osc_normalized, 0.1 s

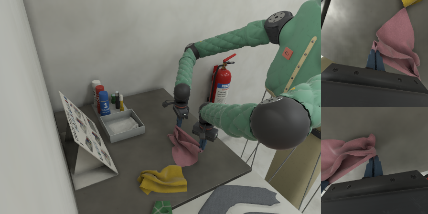R 605 -144 73, 0 0 -100, 9 -100 0, 3. L 536 48 74, 0 0 -100, 71 -71 0, 2. Base. Camera 915 819 838, -17 -82 -55, -98 18 3

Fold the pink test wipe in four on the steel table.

[-0.074, -0.028, -0.044, 0.000, 0.000, 0.000, 0.96, -0.075, -0.028, -0.043, 0.000, 0.000, 0.000, 1.00, 0.000, 0.000, 0.000]
